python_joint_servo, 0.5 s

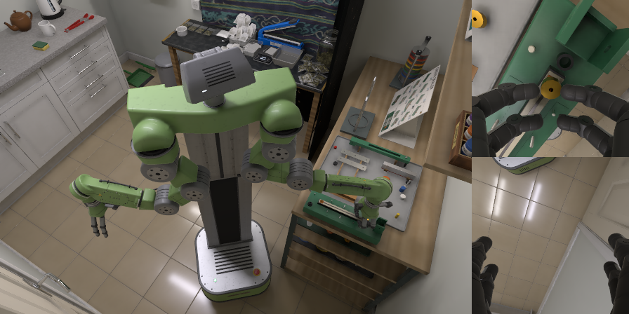R joints 101 -34 69 80 114 155 32, 21 -514 143, 0 0 -100, 95 -31 0, 126, tips 18 -74 147, 18 74 147, -18 74 147, -18 -74 147. L joints 72 -28 96 20 34 -106 133, 204 573 78, 0 0 -100, 99 -15 0, 20, tips 18 17 130, 18 -19 131, -18 -15 129, -18 15 130. Torso joints 787. Base. Camera 730 -35 1341, -61 8 -79, 17 98 -4
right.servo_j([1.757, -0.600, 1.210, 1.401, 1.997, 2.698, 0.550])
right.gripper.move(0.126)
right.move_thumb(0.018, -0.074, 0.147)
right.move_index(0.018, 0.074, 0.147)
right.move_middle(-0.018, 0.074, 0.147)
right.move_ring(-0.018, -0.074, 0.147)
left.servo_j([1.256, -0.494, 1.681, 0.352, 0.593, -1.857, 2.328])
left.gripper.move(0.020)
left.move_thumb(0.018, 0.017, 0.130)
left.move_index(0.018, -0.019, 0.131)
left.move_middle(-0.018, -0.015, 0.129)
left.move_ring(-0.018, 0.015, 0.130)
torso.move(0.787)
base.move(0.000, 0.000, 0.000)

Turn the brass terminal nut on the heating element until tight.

right.servo_j([1.758, -0.601, 1.211, 1.401, 1.996, 2.698, 0.550])
left.servo_j([1.270, -0.484, 1.646, 0.392, 0.607, -1.880, 2.051])
left.gripper.move(0.001)
left.move_thumb(0.018, 0.012, 0.129)
left.move_index(0.018, -0.012, 0.128)
left.move_middle(-0.018, -0.011, 0.128)
left.move_ring(-0.018, 0.010, 0.128)
